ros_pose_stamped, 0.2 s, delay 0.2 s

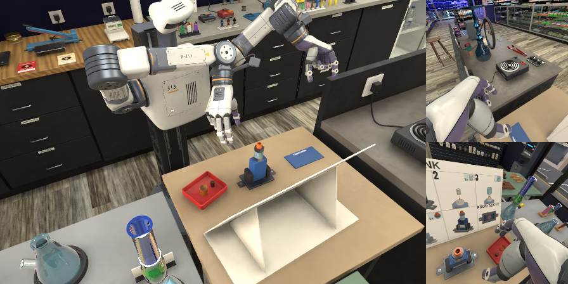R 484 -18 211, 19 19 -96, 60 -80 -4, 80, tips 15 -1 124, 24 94 125, 7 94 125, -10 40 66, -22 39 59. L 503 330 290, 48 -16 -86, -31 -95 0, 48, tips 16 -4 124, 15 -89 125, 6 -43 74, -10 -40 66, -21 -39 60. Base. Camera 1040 -427 743, -66 40 -64, 55 84 -4
right_pose: {position: {x: 0.4844, y: -0.0176, z: 0.2108}, orientation: {x: -0.941, y: -0.311, z: -0.121, w: 0.059}}
right_gripper: {position: 0.0802}
right_thumb: {thumb_x: 0.0149, thumb_y: -0.0008, thumb_z: 0.1242}
right_index: {index_x: 0.0242, index_y: 0.0944, index_z: 0.1253}
right_middle: {middle_x: 0.0067, middle_y: 0.0944, middle_z: 0.1254}
right_ring: {ring_x: -0.0098, ring_y: 0.0405, ring_z: 0.0662}
right_little: {little_x: -0.0215, little_y: 0.0389, little_z: 0.0593}
left_pose: {position: {x: 0.5034, y: 0.3296, z: 0.2897}, orientation: {x: 0.953, y: -0.154, z: 0.257, w: 0.041}}
left_gripper: {position: 0.0478}
left_thumb: {thumb_x: 0.0156, thumb_y: -0.0036, thumb_z: 0.1243}
left_index: {index_x: 0.0152, index_y: -0.0893, index_z: 0.1254}
left_middle: {middle_x: 0.0063, middle_y: -0.0435, middle_z: 0.0739}
left_ring: {ring_x: -0.0098, ring_y: -0.0402, ring_z: 0.0659}
left_little: {little_x: -0.0211, little_y: -0.0393, little_z: 0.0598}
base: {forward: 0.0000, left: 0.0000, turn_left: 0.000}

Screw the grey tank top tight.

right_pose: {position: {x: 0.4502, y: -0.0671, z: 0.2287}, orientation: {x: -0.902, y: -0.366, z: -0.212, w: 0.093}}
right_gripper: {position: 0.0808}
right_thumb: {thumb_x: 0.0143, thumb_y: -0.0013, thumb_z: 0.1239}
right_index: {index_x: 0.0242, index_y: 0.0946, index_z: 0.1252}
right_middle: {middle_x: 0.0066, middle_y: 0.0946, middle_z: 0.1254}
right_ring: {ring_x: -0.0098, ring_y: 0.0405, ring_z: 0.0664}
right_little: {little_x: -0.0212, little_y: 0.0393, little_z: 0.0585}
left_pose: {position: {x: 0.5042, y: 0.3294, z: 0.2894}, orientation: {x: 0.954, y: -0.153, z: 0.256, w: 0.040}}
left_gripper: {position: 0.0479}
left_thumb: {thumb_x: 0.0155, thumb_y: -0.0037, thumb_z: 0.1243}
left_index: {index_x: 0.0152, index_y: -0.0894, index_z: 0.1254}
left_middle: {middle_x: 0.0063, middle_y: -0.0435, middle_z: 0.0737}
left_ring: {ring_x: -0.0098, ring_y: -0.0404, ring_z: 0.0654}
left_little: {little_x: -0.0216, little_y: -0.0393, little_z: 0.0591}
base: {forward: 0.0000, left: -0.0001, turn_left: 0.000}
